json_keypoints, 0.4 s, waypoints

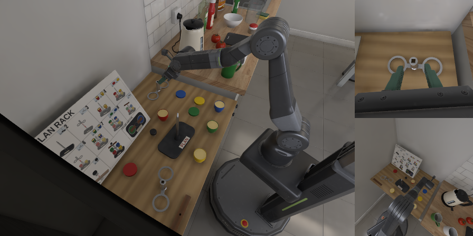R 720 193 95, 54 27 -80, 45 -89 0, 44. Camera 76 671 757, 45 -42 -78, -67 -74 2
{"arm": {"points": [655.6, 160.5, 191.3, 705.9, 221.4, 95.4, 734.7, 163.8, 95.6]}}

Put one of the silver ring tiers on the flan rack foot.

{"arm": {"points": [674.4, 170.3, 163.7, 724.7, 231.1, 67.7, 753.5, 173.5, 67.9]}}
